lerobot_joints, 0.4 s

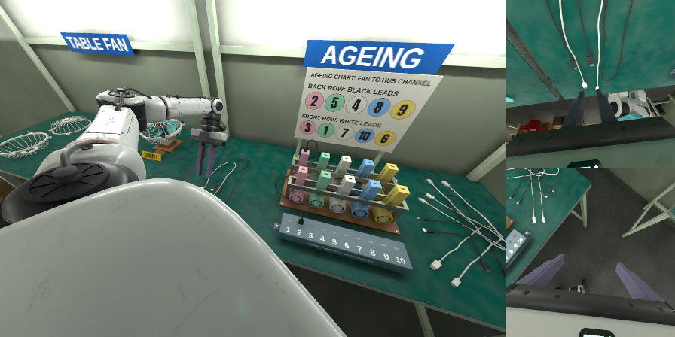R joints 148 74 -129 127 -83 92 -108, 385 -352 282, 24 -11 -97, -42 -91 0, 128. L joints 80 81 -97 65 107 -108 18, 260 562 107, -48 -34 -81, 58 -81 0, 28. Torso joints 390. Base. Head 52 42. Camera 121 66 565, 45 59 -67, 79 -61 0
{"right_j1.pos": 148.2, "right_j2.pos": 74.1, "right_j3.pos": -128.8, "right_j4.pos": 126.6, "right_j5.pos": -82.5, "right_j6.pos": 91.7, "right_j7.pos": -107.6, "right_grip.pos": 100, "left_j1.pos": 79.8, "left_j2.pos": 81.5, "left_j3.pos": -97.5, "left_j4.pos": 64.7, "left_j5.pos": 107.5, "left_j6.pos": -107.7, "left_j7.pos": 18.2, "left_grip.pos": 22, "t1.pos": 389.6, "forward.pos": 0.0, "left.pos": 0.0, "turn_left.pos": 0.0, "pan.pos": 52.4, "tilt.pos": 42.1}

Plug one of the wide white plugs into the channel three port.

{"right_j1.pos": 148.2, "right_j2.pos": 74.0, "right_j3.pos": -128.8, "right_j4.pos": 126.6, "right_j5.pos": -82.6, "right_j6.pos": 91.7, "right_j7.pos": -107.6, "right_grip.pos": 100, "left_j1.pos": 75.0, "left_j2.pos": 80.5, "left_j3.pos": -99.5, "left_j4.pos": 59.1, "left_j5.pos": 108.8, "left_j6.pos": -106.9, "left_j7.pos": 11.6, "left_grip.pos": 22, "t1.pos": 389.6, "forward.pos": 0.0, "left.pos": 0.0, "turn_left.pos": 0.0, "pan.pos": 52.3, "tilt.pos": 42.1}
